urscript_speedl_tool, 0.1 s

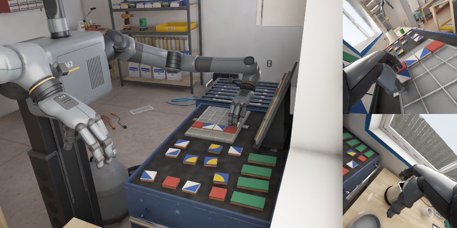R -204 326 545, 0 100 0, 90 0 -45, 96, tips 17 -13 122, 29 106 123, 6 107 125, -18 107 121. L 226 563 1103, -17 97 -19, 42 25 87, 47, tips 17 -16 124, 26 -79 125, 6 -79 125, -13 -41 57. Base. Camera 597, -3 42 91, 100 7 0

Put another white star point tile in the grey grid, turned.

speedl(in_tool([0.000, 0.000, 0.000, 0.00, 0.00, 0.00]), a=5) # right
rq_move(0) # right
set_thumb([0.000, 0.000, 0.000]) # right
set_index([0.000, 0.000, 0.000]) # right
set_middle([0.000, 0.000, 0.000]) # right
set_ring([0.000, 0.000, 0.000]) # right
speedl(in_tool([0.000, 0.000, 0.000, 0.00, 0.00, 0.00]), a=5) # left
rq_move(102) # left
set_thumb([0.000, 0.010, 0.000]) # left
set_index([0.000, 0.000, 0.000]) # left
set_middle([0.000, 0.000, 0.000]) # left
set_ring([0.000, 0.000, 0.000]) # left
set_base([0.000, 0.000, 0.00])
